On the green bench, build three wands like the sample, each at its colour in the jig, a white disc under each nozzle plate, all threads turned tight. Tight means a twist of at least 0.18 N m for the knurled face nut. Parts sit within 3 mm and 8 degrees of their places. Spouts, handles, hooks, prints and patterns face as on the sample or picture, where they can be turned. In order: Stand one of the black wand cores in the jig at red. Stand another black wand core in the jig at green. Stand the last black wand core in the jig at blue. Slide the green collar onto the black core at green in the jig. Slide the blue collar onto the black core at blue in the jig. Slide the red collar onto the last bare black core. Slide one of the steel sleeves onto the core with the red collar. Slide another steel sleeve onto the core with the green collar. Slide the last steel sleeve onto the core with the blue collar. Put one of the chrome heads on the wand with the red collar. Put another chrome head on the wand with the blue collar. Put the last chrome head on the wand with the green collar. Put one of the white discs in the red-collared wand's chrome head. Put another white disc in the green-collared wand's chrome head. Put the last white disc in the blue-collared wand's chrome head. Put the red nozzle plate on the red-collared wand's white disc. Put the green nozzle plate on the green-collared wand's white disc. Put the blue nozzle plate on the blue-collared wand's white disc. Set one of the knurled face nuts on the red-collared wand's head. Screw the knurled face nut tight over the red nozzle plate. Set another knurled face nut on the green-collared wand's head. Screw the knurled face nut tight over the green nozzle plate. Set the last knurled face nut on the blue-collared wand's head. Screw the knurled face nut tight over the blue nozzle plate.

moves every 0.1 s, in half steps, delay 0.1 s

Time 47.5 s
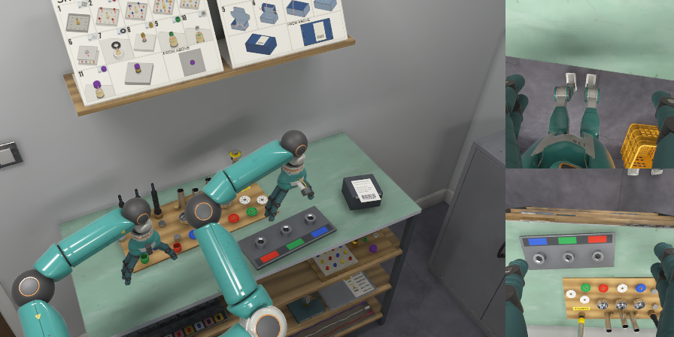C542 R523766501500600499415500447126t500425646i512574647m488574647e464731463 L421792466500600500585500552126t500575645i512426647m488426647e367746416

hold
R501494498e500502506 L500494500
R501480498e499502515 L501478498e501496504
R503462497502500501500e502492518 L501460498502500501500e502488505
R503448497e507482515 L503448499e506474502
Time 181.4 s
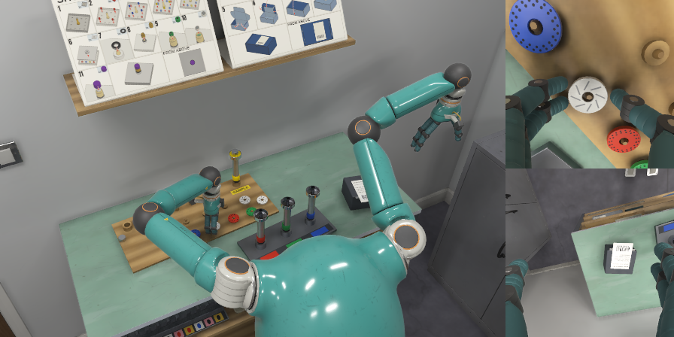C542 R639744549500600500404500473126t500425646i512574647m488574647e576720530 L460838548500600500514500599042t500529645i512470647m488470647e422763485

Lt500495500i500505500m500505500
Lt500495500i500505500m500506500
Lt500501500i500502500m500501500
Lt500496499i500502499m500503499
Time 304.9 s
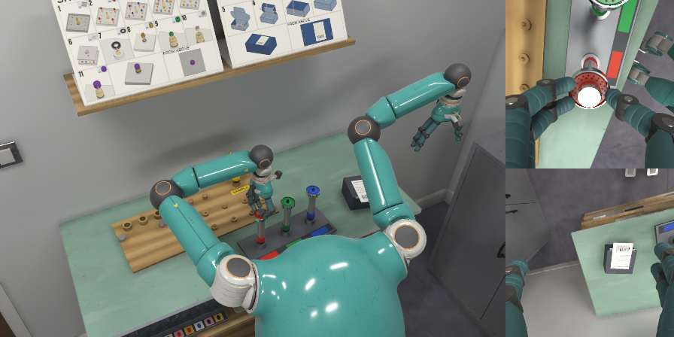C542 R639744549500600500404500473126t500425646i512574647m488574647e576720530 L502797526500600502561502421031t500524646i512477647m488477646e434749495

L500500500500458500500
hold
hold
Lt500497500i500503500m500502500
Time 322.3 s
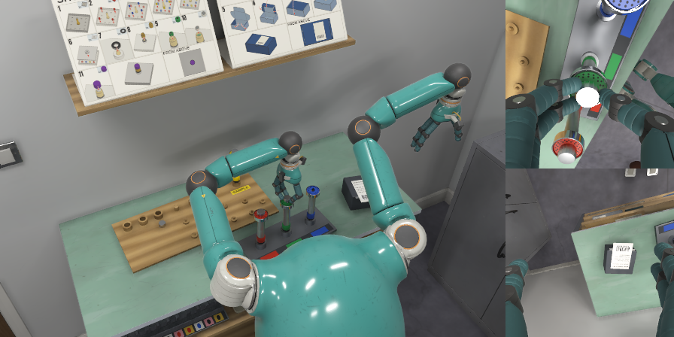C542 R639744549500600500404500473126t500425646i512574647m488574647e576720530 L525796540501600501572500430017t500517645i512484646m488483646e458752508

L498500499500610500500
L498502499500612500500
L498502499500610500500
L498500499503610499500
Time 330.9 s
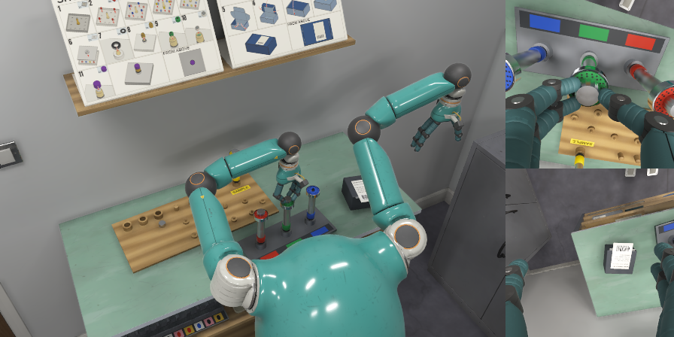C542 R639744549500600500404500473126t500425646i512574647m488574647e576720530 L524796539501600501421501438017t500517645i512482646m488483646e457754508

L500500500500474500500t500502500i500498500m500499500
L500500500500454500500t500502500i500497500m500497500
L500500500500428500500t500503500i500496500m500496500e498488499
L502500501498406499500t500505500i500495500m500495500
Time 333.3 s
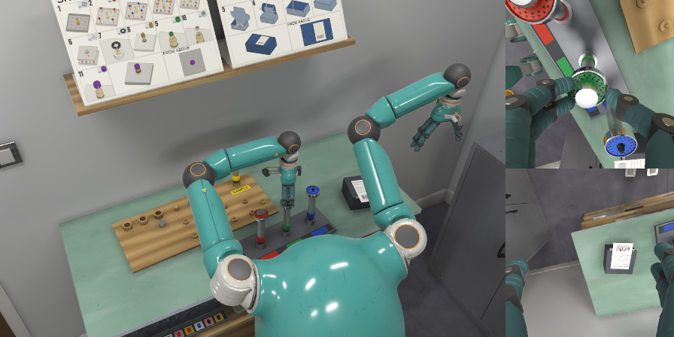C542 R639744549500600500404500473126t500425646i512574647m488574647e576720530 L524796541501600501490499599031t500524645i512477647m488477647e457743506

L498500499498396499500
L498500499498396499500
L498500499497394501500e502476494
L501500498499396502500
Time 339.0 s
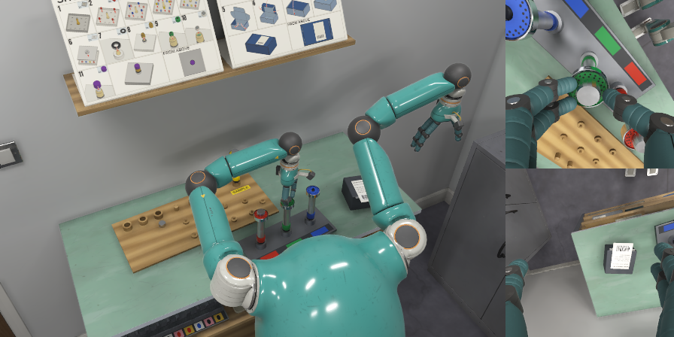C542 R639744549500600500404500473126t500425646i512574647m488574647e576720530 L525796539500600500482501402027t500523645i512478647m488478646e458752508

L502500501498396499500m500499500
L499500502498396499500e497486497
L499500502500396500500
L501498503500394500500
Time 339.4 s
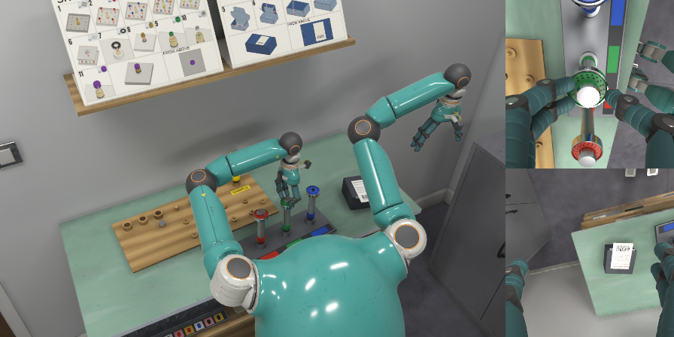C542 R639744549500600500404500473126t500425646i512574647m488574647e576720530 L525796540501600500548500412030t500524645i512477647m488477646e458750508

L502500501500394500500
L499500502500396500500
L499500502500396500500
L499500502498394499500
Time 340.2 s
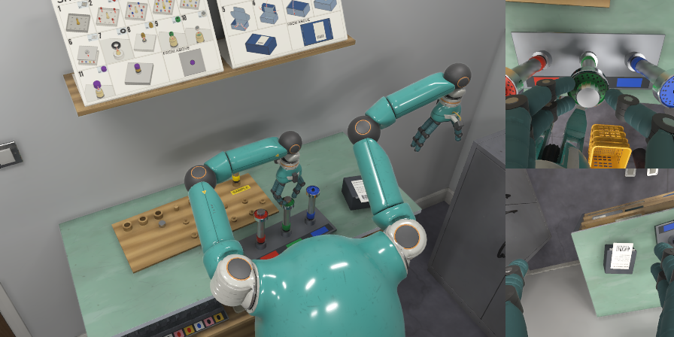C542 R639744549500600500404500473126t500425646i512574647m488574647e576720530 L525796541501600500583499556031t500525645i512477647m488477646e458746507

L497500501498396499500
L498500499498396499500
L498500499500396500500
L498500499500394500500e499480496
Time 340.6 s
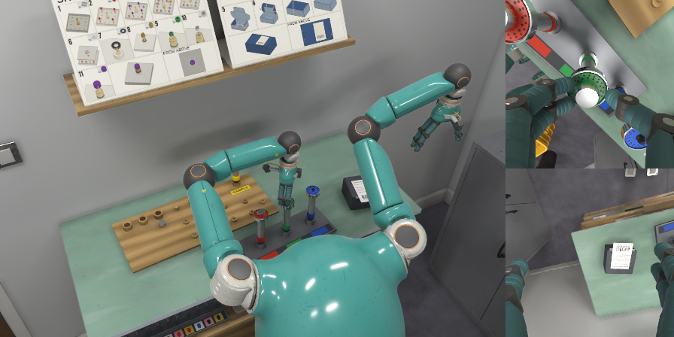C542 R639744549500600500404500473126t500425646i512574647m488574647e576720530 L524796541501600500519500598031t500525645i512477647m488477646e457744507

L498500499498396499500
L498500499498394499500
L498498499500396500500
L499500497500396500500
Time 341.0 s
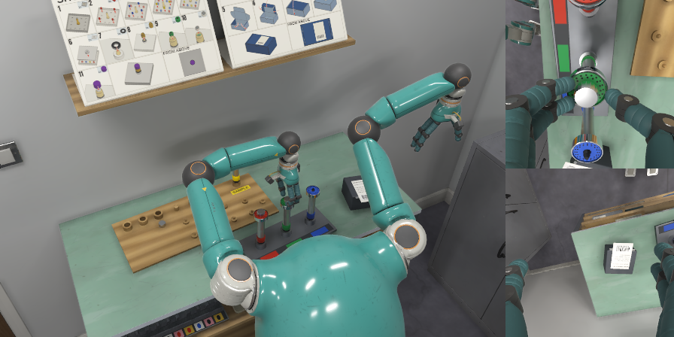C542 R639744549500600500404500473126t500425646i512574647m488574647e576720530 L524796540501600500453500588031t500525645i512477647m488477646e457740506

L499500497498396499500
L499500497498394499500
L501500498498402499500
L501500498500438500500
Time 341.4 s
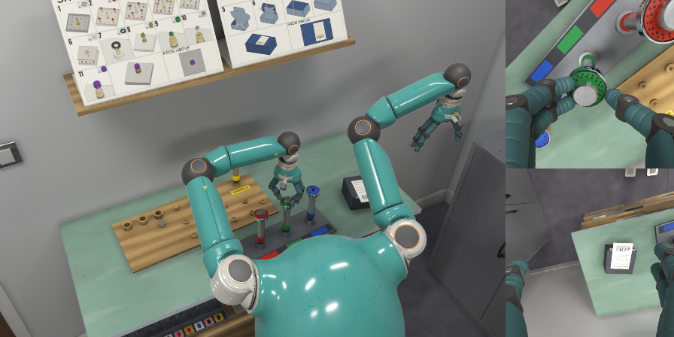C542 R639744549500600500404500473126t500425646i512574647m488574647e576720530 L524796540501600501404501529031t500525645i512477647m488477646e457737505

hold
hold
hold
L500500500498502499500t500496500i500505500m500505500
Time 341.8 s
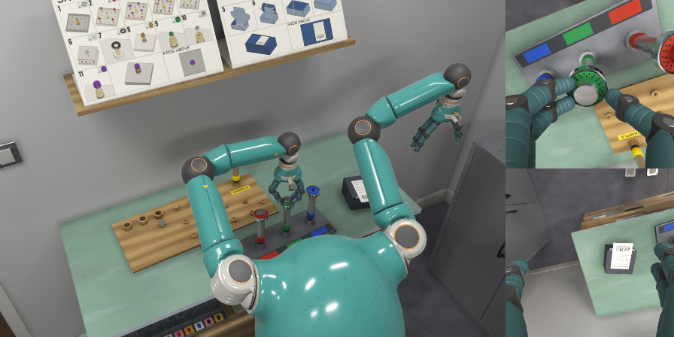C542 R639744549500600500404500473126t500425646i512574647m488574647e576720530 L524796540501600501400501492031t500525645i512477647m488477646e457736504

L500500500500508500500
L502500501500526500500t500496500i500505500m500505500
L502500501500546500500t500496500i500506500m500505500
L499502502500572500500t500496500i500506500m500505500
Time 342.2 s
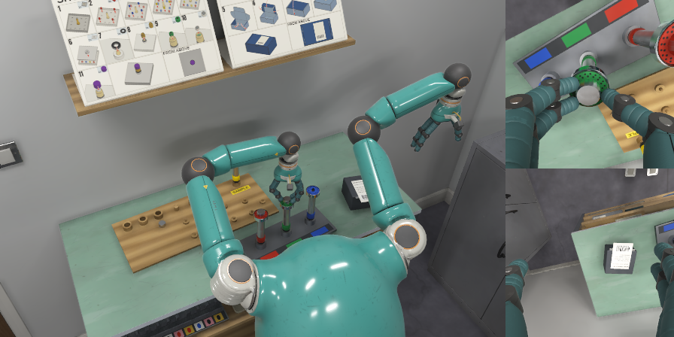C542 R639744549500600500404500473126t500425646i512574647m488574647e576720530 L524796540501600500400501506022t500520645i512481647m488482646e457736505

L499502502502594501500t500501500i500501500m500502500
L499502502502604501500t500496498i500504498m500503499
L501502503500606500500t500490497i500507497m500506498
L501500503500604500500t500490497m500505498
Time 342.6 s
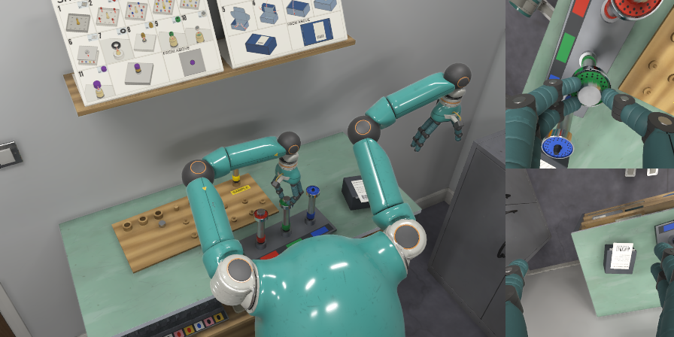C542 R639744549500600500404500473126t500425646i512574647m488574647e576720530 L524796540501600501427500568019t500520645i512483647m488484647e457740505

L502500501502604501500m500506498e501508503
L502500501502604501500t500491497i500507498
L502500501502606501500m500507498
L502502501500606500500i500508497
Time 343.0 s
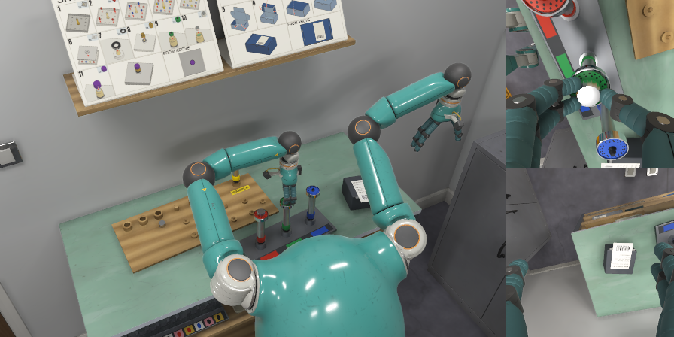C542 R639744549500600500404500473126t500425646i512574647m488574647e576720530 L524796540501600501497499600018t500519645i512484647m488484647e457742506

L502500501500604500500t500490496m500508497
L502500501500604500500
L503500499502604501500
L503500499502606501500
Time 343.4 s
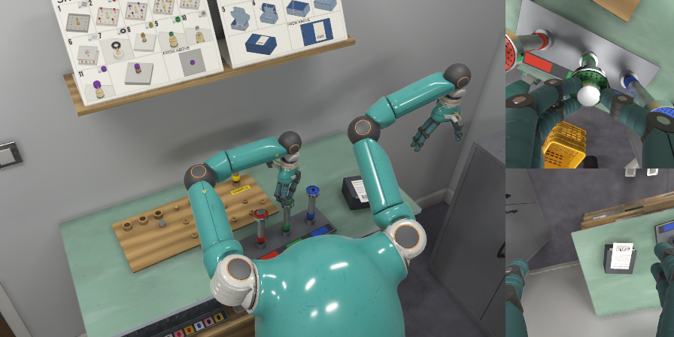C542 R639744549500600500404500473126t500425646i512574647m488574647e576720530 L525796541501600500568499573017t500518645i512484647m488484646e458745507

L501500498500604500500
L501500498500604500500
L501502498502604501500
L501500498502606501500
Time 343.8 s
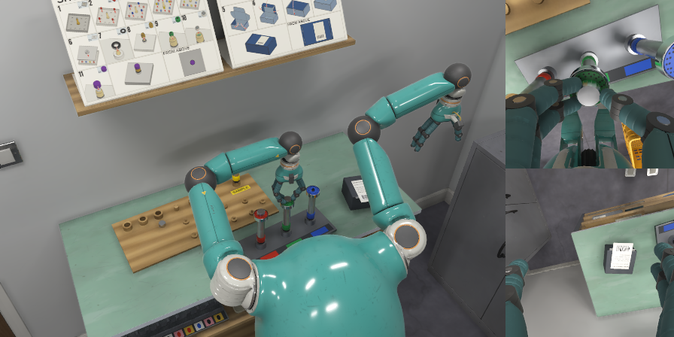C542 R639744549500600500404500473126t500425646i512574647m488574647e576720530 L525796540501600500600499504017t500518645i512484647m488484646e458748508

L501500498500606500500
L501502498500604500500
L501500498500604500500
L499500497500606500500
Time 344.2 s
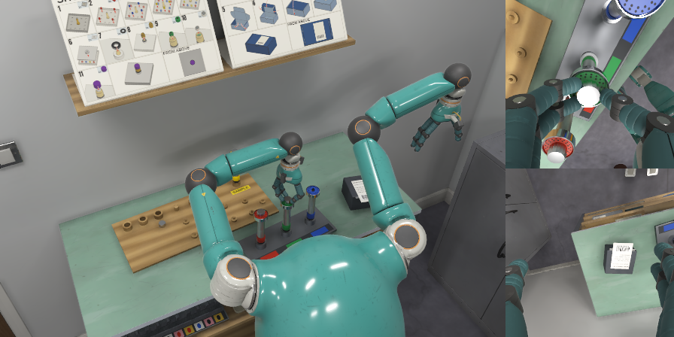C542 R639744549500600500404500473126t500425646i512574647m488574647e576720530 L525796540501600500574500432017t500518645i512484647m488484646e458750508

L498500499500606500500
L498500499500604500500
L498500499503604499500t500489496i500509497m500509497
L498500499503606499500
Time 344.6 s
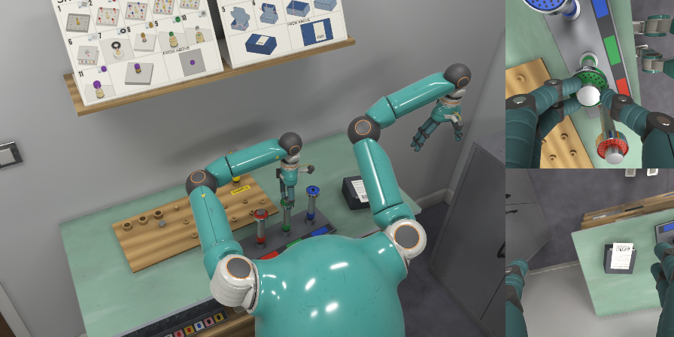C542 R639744549500600500404500473126t500425646i512574647m488574647e576720530 L525796539501600500504500400017t500518645i512484647m488484646e458752508

L498500499500604500500i500510497
L498500499500604500500t500488496
L497500501502598501500
L499500502502562501500
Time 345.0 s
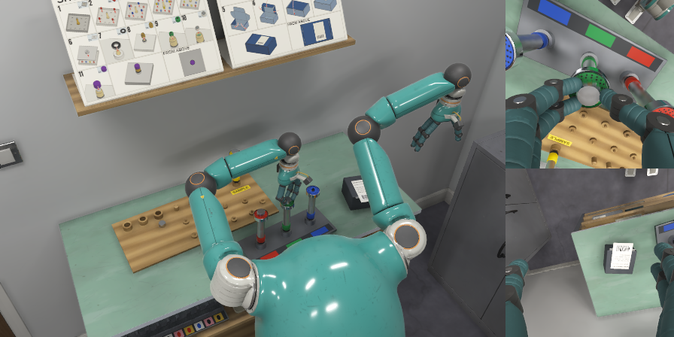C542 R639744549500600500404500473126t500425646i512574647m488574647e576720530 L524796539501600500433501426017t500518645i512484647m488484646e457754508

L500502500500522500500
hold
hold
L500500500500496500500t500491497i500507497m500507497
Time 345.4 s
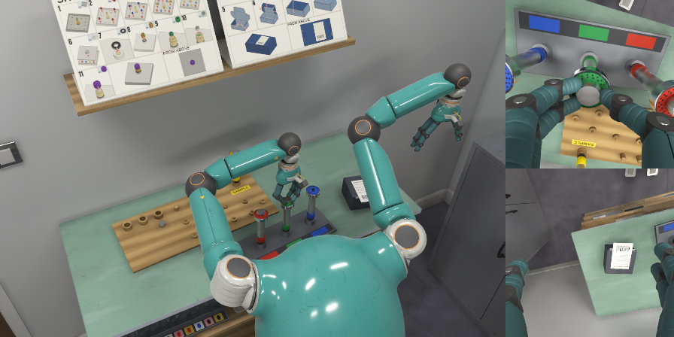C542 R639744549500600500404500473126t500425646i512574647m488574647e576720530 L524796540501600501420501440017t500518645i512484647m488484646e457755509

L500500500500492500500t500497499i500503499m500502499
L500500500500474500500t500501500i500499500m500499500e501490498
L500500500500452500500t500502500i500498500m500498500
L502500501500428500500t500503500i500497500m500497500
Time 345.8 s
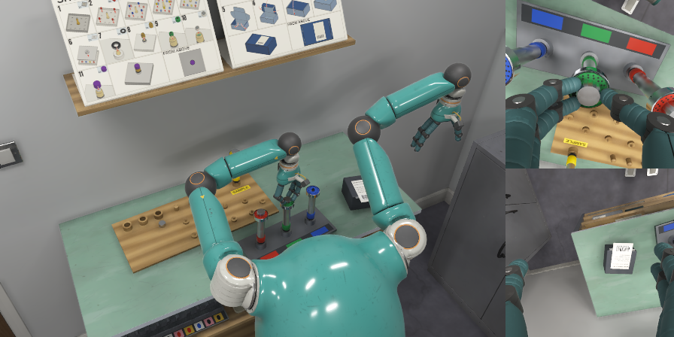C542 R639744549500600500404500473126t500425646i512574647m488574647e576720530 L524796540501600501430501429020t500520645i512483647m488483647e457754508

L503502499498408499500t500504500i500496500m500496500
L503500499498398499500t500504500i500495500m500495500
L502500501500396500500
L501500503500394500500t500501500
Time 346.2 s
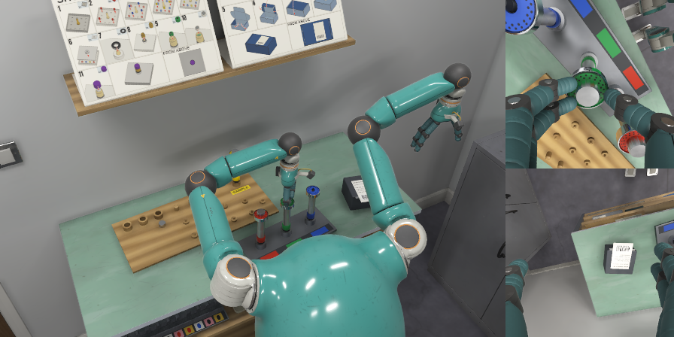C542 R639744549500600500404500473126t500425646i512574647m488574647e576720530 L525796539501600500491500400029t500524645i512478647m488478647e458752508

L502500501500394500500
L500500500498394499500
L499500502498396499500
L501500503500394500500
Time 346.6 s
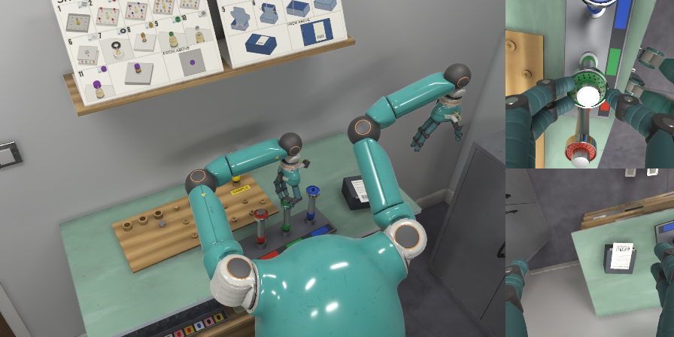C542 R639744549500600500404500473126t500425646i512574647m488574647e576720530 L525796540501600500564500423031t500524645i512477647m488477647e458751508

L501498503500396500500
L501498503498396499500
L499500502498396499500
L499502502500396500500
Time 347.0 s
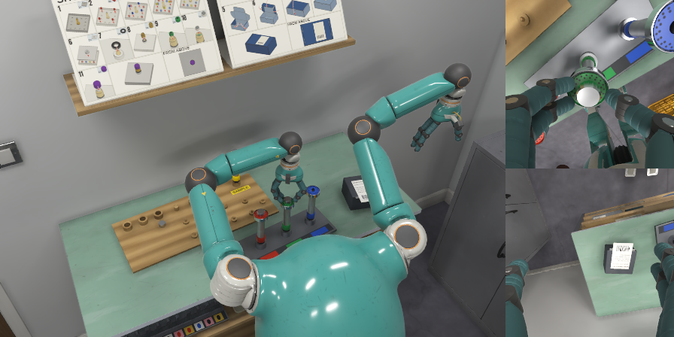C542 R639744549500600500404500473126t500425646i512574647m488574647e576720530 L525796540501600500598499481031t500524645i512477647m488477647e458749508

L499500502500396500500e499482497
L497500501498396499500
L497500501498394499500
L497498501500394500500
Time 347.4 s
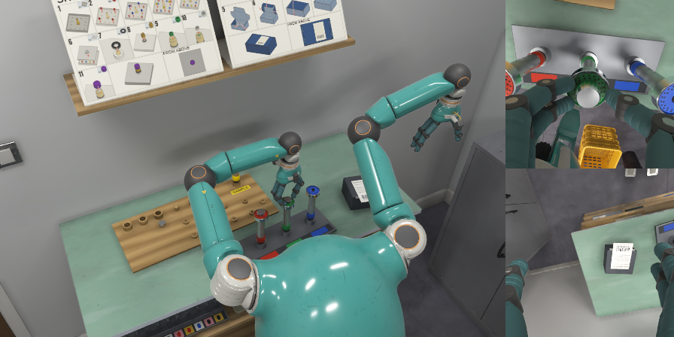C542 R639744549500600500404500473126t500425646i512574647m488574647e576720530 L525796540501600500583499555031t500524645i512477647m488477647e457746507

L498500499499396502500
L498500499498396499500
L498500499498396499500
L498500499500396500500
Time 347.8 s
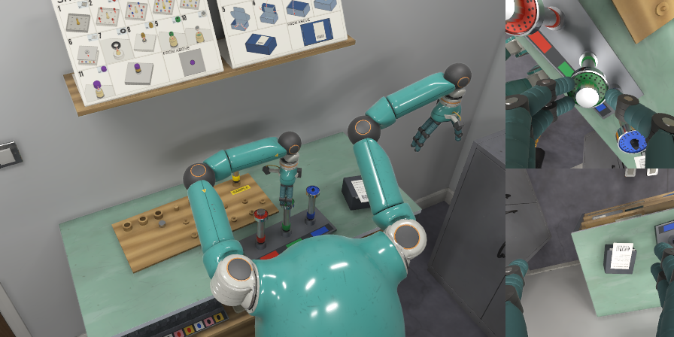C542 R639744549500600500404500473126t500425646i512574647m488574647e576720530 L524796541501600500509500600031t500524645i512477647m488477647e457744507

L498500499500396500500
L498500499498396499500
L498500499498396499500
L498500499500396500500
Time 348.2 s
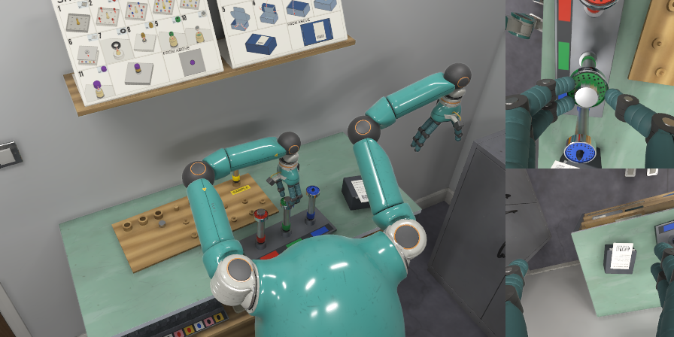C542 R639744549500600500404500473126t500425646i512574647m488574647e576720530 L524796540501600500436500577031t500524645i512477647m488477647e457741506

L499500497500396500500
L501500498498394499500e502478494
L501500498498402499500
L501500498500440500500
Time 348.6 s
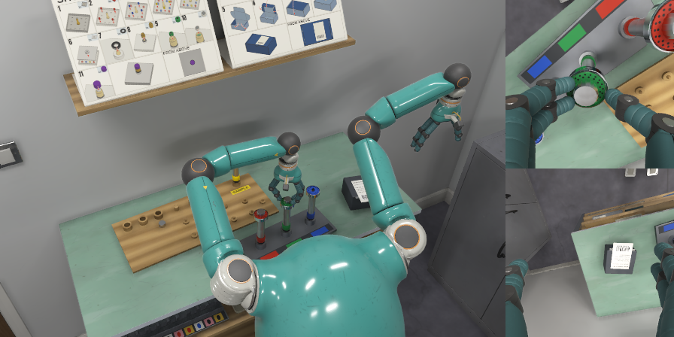C542 R639744549500600500404500473126t500425646i512574647m488574647e576720530 L524796540501600500401501510031t500524645i512477647m488477647e457737505

L501500498500478500500
L500500500
hold
Lt500496500i500505500m500504500
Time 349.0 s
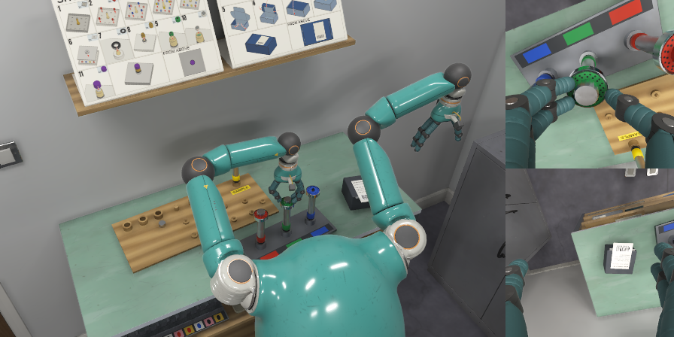C542 R639744549500600500404500473126t500425646i512574647m488574647e576720530 L524796540501600501400501492031t500524645i512477647m488477647e457736505

L500500500500502500500i500506500m500505500
L500500500500508500500t500496500i500506500m500505500
L500500500500526500500t500496500i500506499m500505500
L500500500500546500500t500496500i500506499m500505500
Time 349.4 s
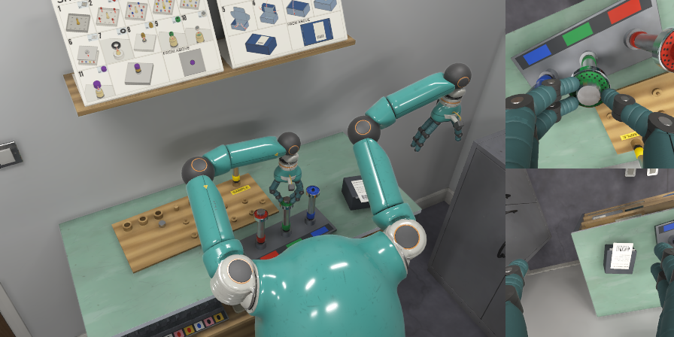C542 R639744549500600500404500473126t500425646i512574647m488574647e576720530 L524796540501600501400501497022t500520645i512482647m488481647e457736505

L499500502500572500500t500501500i500501500m500505500
L501500503502594501500t500497499i500503499m500502499
L501502503502604501500t500492497i500506498m500504498
L502502501500606500500t500486495i500510496m500506497
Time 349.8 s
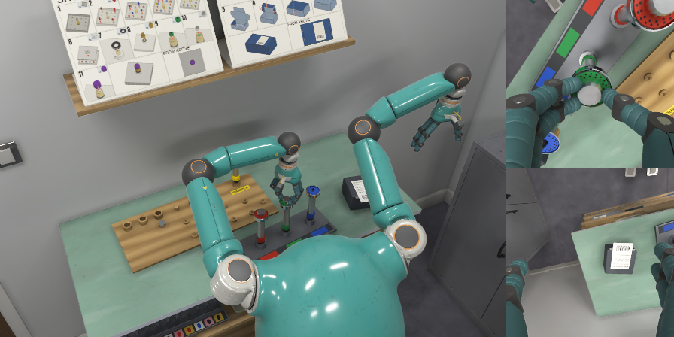C542 R639744549500600500404500473126t500425646i512574647m488574647e576720530 L524796540501600501415500553019t500520646i512483647m488484647e457739505

L501500503500604500500i500511496m500508497
L499500502502604501500t500487495
L500500500502604501500
L502500501500604500500
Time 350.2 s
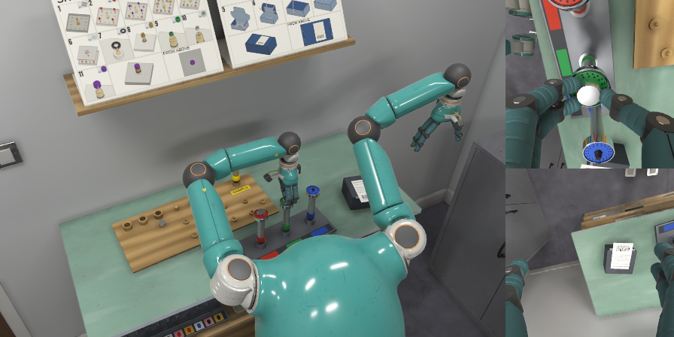C542 R639744549500600500404500473126t500425646i512574647m488574647e576720530 L524796541501600500468500595017t500518645i512484647m488484646e457742506

L502500501500606500500i500511496
L504500501502606501500
L503500499502604501500
L503500499500604500500
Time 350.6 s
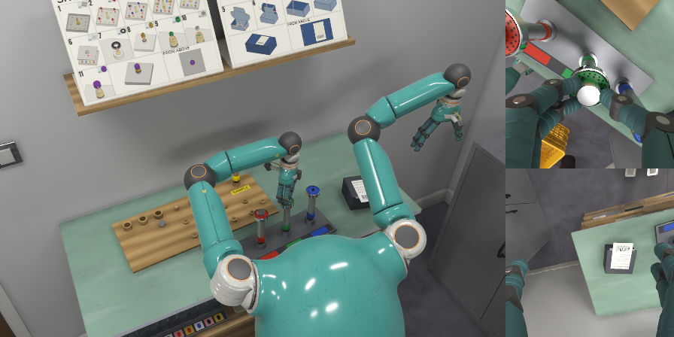C542 R639744549500600500404500473126t500425646i512574647m488574647e576720530 L525797541500600501553499585017t500518645i512484647m488484646e457745507

L503500499500604500500
L500500500500604500500
L501500498500606500500
L501500498503606499500e498504499
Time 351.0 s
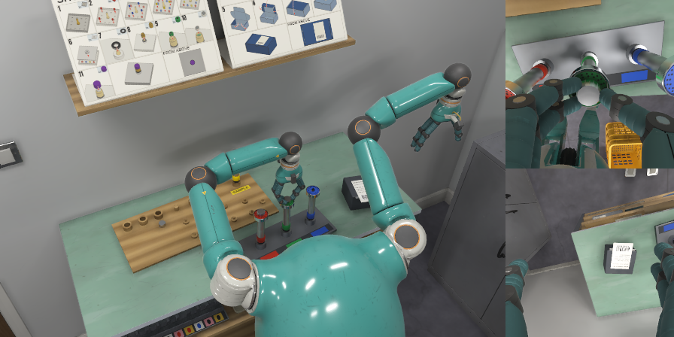C542 R639744549500600500404500473126t500425646i512574647m488574647e576720530 L525797540500600500597500523017t500518645i512484647m488484646e458748508

L501500498503604499500
L501500498500606500500
L501500498500606500500
L499500497502604501500
